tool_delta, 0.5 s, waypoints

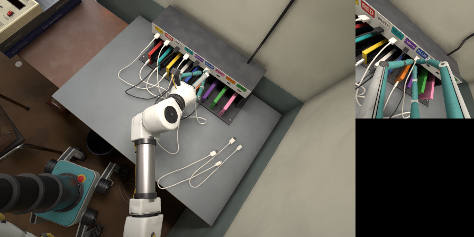R 147 692 393, 50 47 73, 85 -11 -51, 11, tips 0 -12 200, 10 6 200, -11 6 199. Base. Camera 841, 8 95 31, 100 -8 0

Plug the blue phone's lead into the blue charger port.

R499500497500500500489t500510497i489494496m511494496 B500500500
